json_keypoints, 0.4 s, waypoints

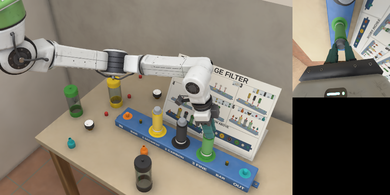R 593 -538 168, 4 -30 -95, 99 13 0, 25. Base. Camera -144 -689 1002, 65 35 -68, 46 -89 -3
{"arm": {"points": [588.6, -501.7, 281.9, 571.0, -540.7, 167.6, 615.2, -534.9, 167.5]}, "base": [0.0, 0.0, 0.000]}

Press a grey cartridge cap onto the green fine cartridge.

{"arm": {"points": [588.9, -502.6, 284.7, 563.7, -541.9, 170.2, 622.8, -534.1, 170.0]}, "base": [0.0, 0.1, 0.000]}
